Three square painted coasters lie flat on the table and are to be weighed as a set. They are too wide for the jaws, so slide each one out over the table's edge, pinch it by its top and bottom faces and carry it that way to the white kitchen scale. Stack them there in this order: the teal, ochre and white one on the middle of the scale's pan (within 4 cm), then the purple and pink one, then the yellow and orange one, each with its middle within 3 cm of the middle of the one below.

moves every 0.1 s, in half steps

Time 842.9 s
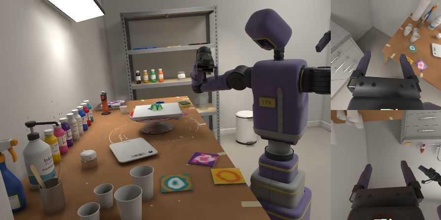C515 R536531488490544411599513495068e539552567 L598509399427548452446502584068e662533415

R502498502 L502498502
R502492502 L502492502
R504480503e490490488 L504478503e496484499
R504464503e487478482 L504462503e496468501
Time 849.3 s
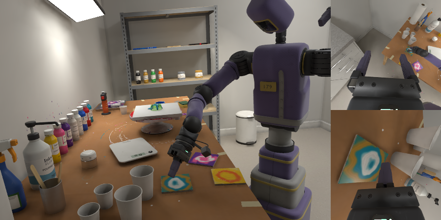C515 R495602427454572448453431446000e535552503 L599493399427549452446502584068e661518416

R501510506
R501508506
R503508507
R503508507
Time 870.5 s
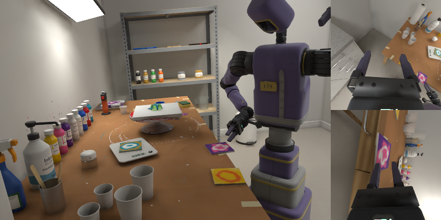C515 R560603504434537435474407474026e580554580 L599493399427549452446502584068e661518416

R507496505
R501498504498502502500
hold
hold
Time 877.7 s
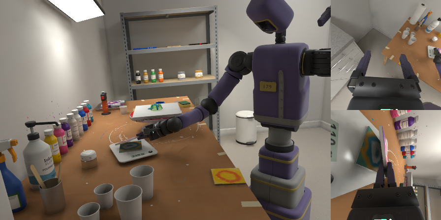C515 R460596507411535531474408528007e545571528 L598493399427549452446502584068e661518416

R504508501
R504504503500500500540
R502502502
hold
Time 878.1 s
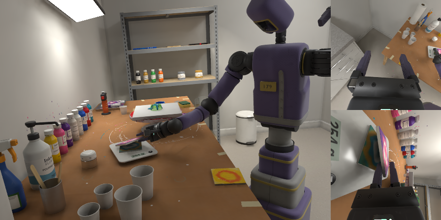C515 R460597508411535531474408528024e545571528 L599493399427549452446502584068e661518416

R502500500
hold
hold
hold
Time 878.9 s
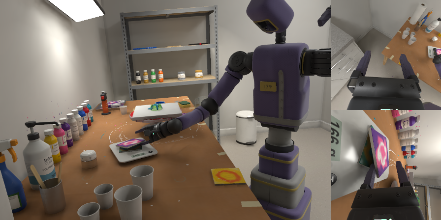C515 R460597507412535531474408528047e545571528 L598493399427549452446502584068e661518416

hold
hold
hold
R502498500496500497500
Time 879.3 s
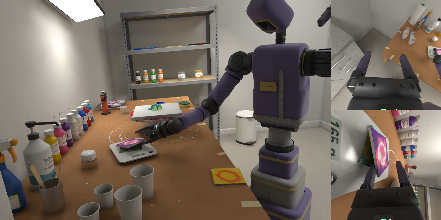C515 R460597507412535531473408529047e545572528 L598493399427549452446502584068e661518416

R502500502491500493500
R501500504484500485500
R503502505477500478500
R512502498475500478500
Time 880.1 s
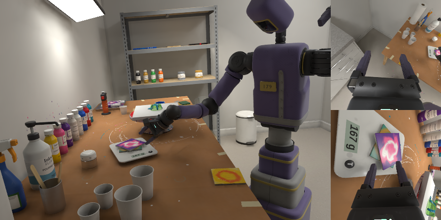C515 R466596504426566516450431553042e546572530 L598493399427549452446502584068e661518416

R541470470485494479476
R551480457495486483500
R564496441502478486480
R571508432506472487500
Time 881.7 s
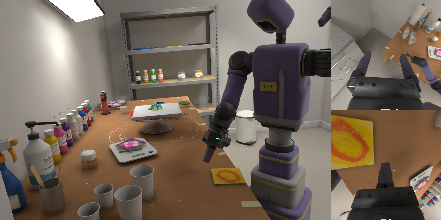C515 R528601444461592489411460480000e559574504 L599493399427549452445502584068e661518416

R568530438508474489500
R552524453506478491500
R535514471503486494500
R518506487502494498500
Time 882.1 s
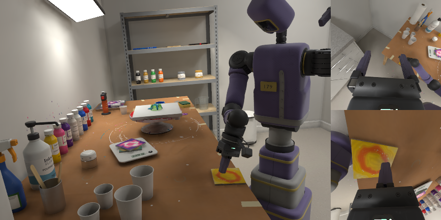C515 R538606435468594488412466466000e563572496 L599493399427549452446502584068e661518416

R505500497500498500500
hold
R499498504
R499500504
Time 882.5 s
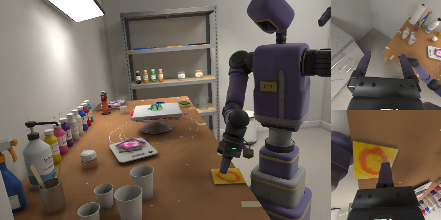C515 R538606434468594488412466466000e563571495 L599493399427549452446502584068e661518416

R501508504
R501518504
R501520504
R501516504
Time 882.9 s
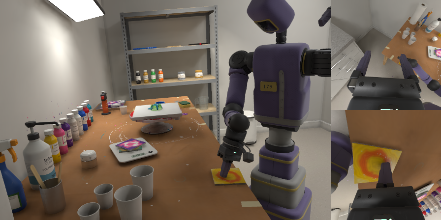C515 R539609435468594488412466466000e564572496 L599493399427549452446502584068e661518416

R507508505500508502500
R517508507500518502500
R527508508499528504500
R533508511499532508500
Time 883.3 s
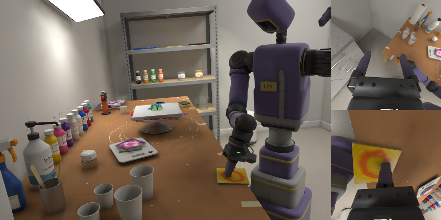C515 R543609435463593492409463480000e567572495 L599493399427549452446502584068e661518416

R528508513499530508500
R523506510499522504500
R515500508499510504500
R507492507499500508500
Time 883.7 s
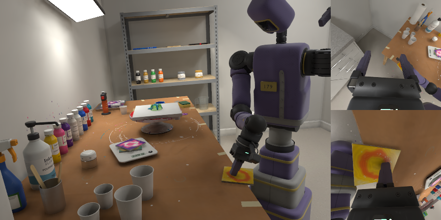C515 R547609436458591496410458492000e571573494 L599493399427549452446502584068e661518416

R507482507497492518500
R515478510496486524500
R520484511494484527500
R522492512491482531500
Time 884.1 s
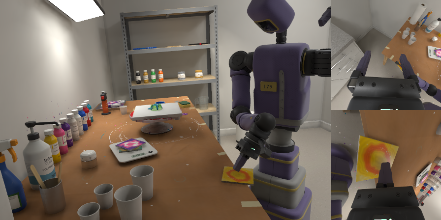C515 R551606438442581488421441485000e573576498 L599493399427548452446502584068e661518416

R524496512491480531500
R524496514493480531510
R526496514491480531508
R528494515489480529514
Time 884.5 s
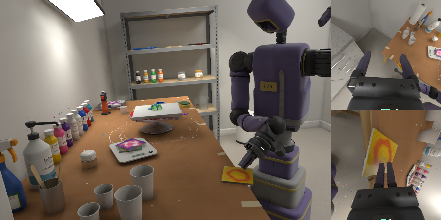C515 R556605440428564473440423478006e574580506 L599493399427549452446502584068e661518416

R532494515487480528500
R534494517485482528516
R534492517485480528500
R532492517488482526504
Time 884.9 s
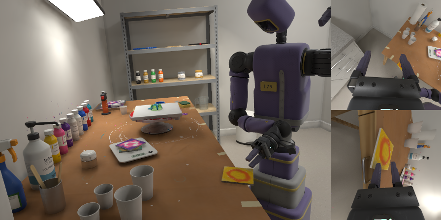C515 R564603444422544456461410479026e574582513 L599493399427549452446502584068e661518416

R526494514491486521500
R519496509492490513500
hold
R501498504500498502500
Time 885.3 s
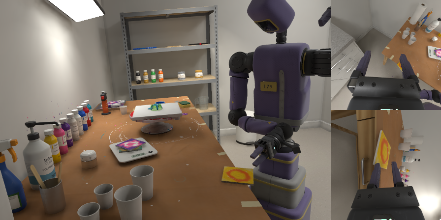C515 R567603445421535449470406482026e574583516 L599493399427549452446502584068e661518416

hold
hold
hold
hold
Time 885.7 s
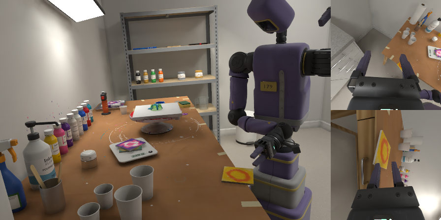C515 R567603445422535449471406481026e574583516 L599493399427549452446502584068e661518416

R498500502
R496500501
hold
hold
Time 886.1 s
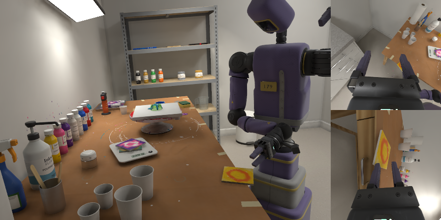C515 R567603445422535449471406481026e574583516 L599493399427549452446502584068e661518416

hold
R501502504497498504500
R501508506493496509503
R503516509487492516500
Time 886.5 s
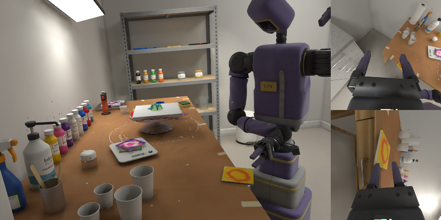C515 R567604445421529446476404484029e574583517 L599493399427549452446502584068e661518416

R505522509482488522504
R504524511482486524500
R504522511482486524500
R499518504485486520500
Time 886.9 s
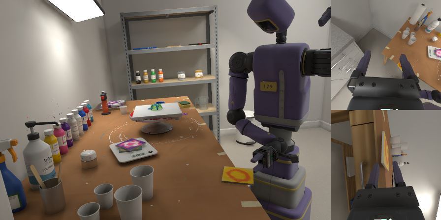C515 R568609447424507435494400496031e573583519 L599493399427549452446502584068e661518416

R491514494488490514500
R480508485
R475502480
R480498485500500500500
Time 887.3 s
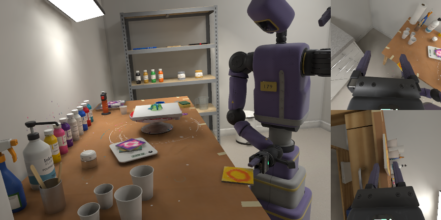C515 R564611443426501433499400500031e572582516 L599493399427549452446502584068e661518416

R487498490
R492500497
hold
hold
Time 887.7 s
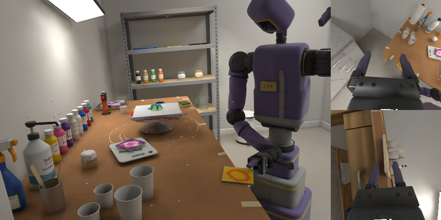C515 R562611442426501433499400500031e572582515 L599493399427549452446502584068e661518416

R502498502500500500469
hold
R500496502
hold
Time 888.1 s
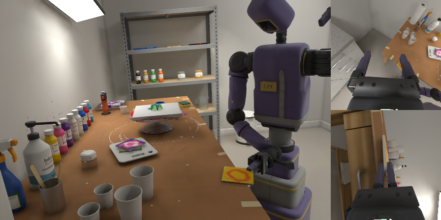C515 R562611442426501433499400500007e572582515 L599493399427549452446502584068e661518416

hold
hold
hold
hold
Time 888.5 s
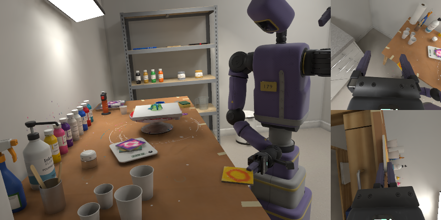C515 R562611442426501433499400500007e572582515 L599493399427549452446502584068e661518416

R499486504
R497472506502500498500e479496503
R482462513503504496500
R460456522503512496500
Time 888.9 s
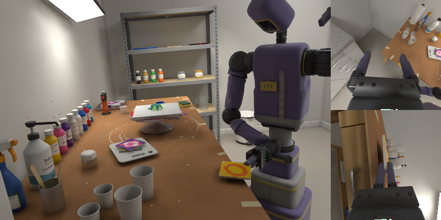C515 R560605444424504435497400498007e567581517 L599493399427548452446502584068e661518416

R436460534505518497500
R420468544505524495500
R411472551505526493500
R409474553505528493500
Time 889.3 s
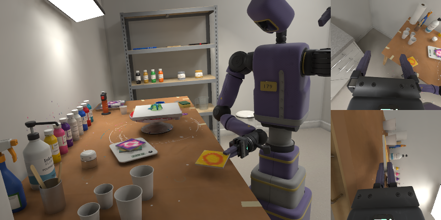C515 R542598453415511449490401494007e559579525 L599493399427548452446502584068e661518416

R409478553505528495500e460482524
R411482553505528495500e460480522
R409488553507528495500
R406496554507528493500
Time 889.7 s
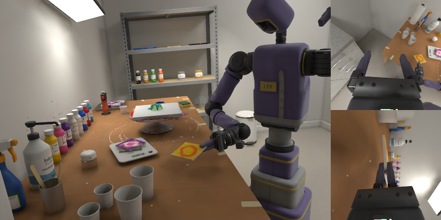C515 R522595464407518469484402492007e550575531 L599493399427548452446502584068e661518416

R408500554505528493500
R415500551505528495500
R435500540505522495500
R457500528503514496500
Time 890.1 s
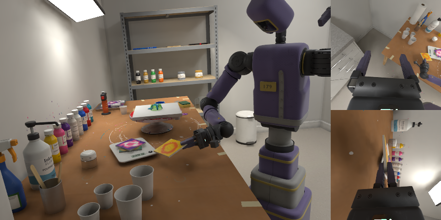C515 R505595473404523486478403492007e546571534 L599493399427549452446502584068e661518416

R479500515
hold
hold
hold
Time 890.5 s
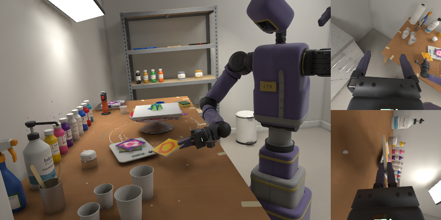C515 R504595474404523487477403492007e545571535 L599493399427549452446502584068e661518416

hold
hold
R502500502
hold
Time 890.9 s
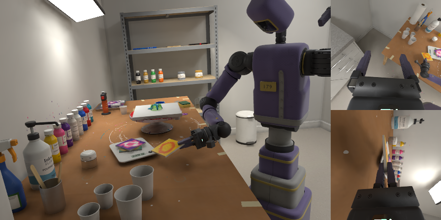C515 R504596474404523487477403492007e545571535 L599493399427549452446502584068e661518416

hold
hold
R484490512502506500500
R466482523504512499500
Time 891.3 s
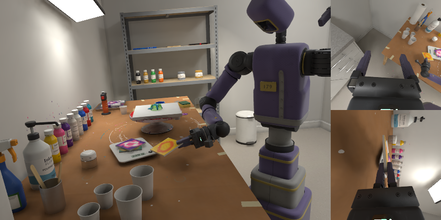C515 R501594476403524491477403491007e545570535 L599493399427549452446502584068e661518416

R444474534505516495500e473476502
R426470543505522495500
R417478550505526495500
R415488551505526493500
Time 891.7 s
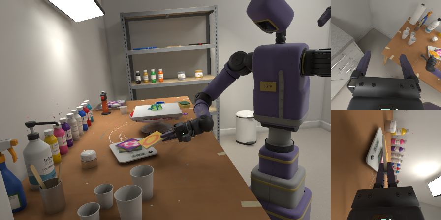C515 R485590485405529508471405492007e539565536 L599493399427549452446502584068e661518416

R415494549507526493500
R417498550507526493500
R426500545505524495500
R437500539505520495500
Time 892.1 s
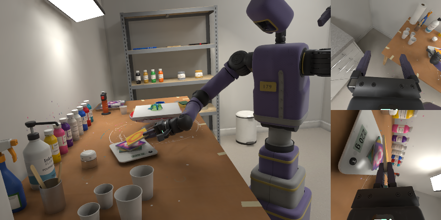C515 R467590495409533527464407494007e536562532 L598493399427549452446502584068e661518416

R446502534505518495500
R455506529505516497500
R470512522502510498500
R484516512502506500500
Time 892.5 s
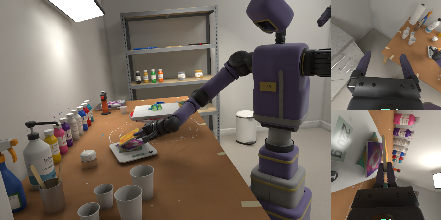C515 R458592501414535536461408496007e534560525 L598493399427549452446502584068e661518416

R495516505
R502512502
R506506501
R504502501500500498540
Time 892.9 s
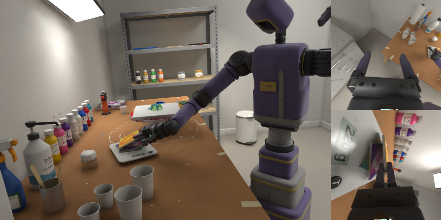C515 R457595501414535537461408495007e535560522 L598493399427549452446502584068e661518416

R504500503500500500540
R504498503500500500540
R502498502500500500540
R502498502
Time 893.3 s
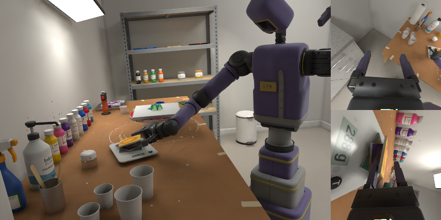C515 R457595501414535537461408495044e535560522 L598493399427549452446502584068e661518416

hold
hold
hold
hold
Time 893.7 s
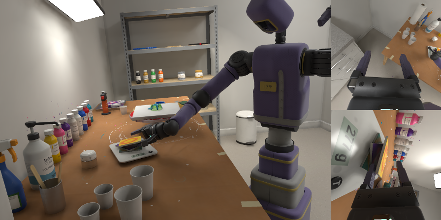C515 R457595501414535537461408495048e535560522 L598493399427549452446502584068e661518416

hold
R506496503
R506494503
hold
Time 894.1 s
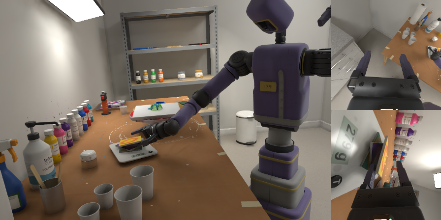C515 R458595501414535537461408495048e535560523 L598493399427549452446502584068e661518416

hold
hold
R502498500501500494500
R502500500502500488500
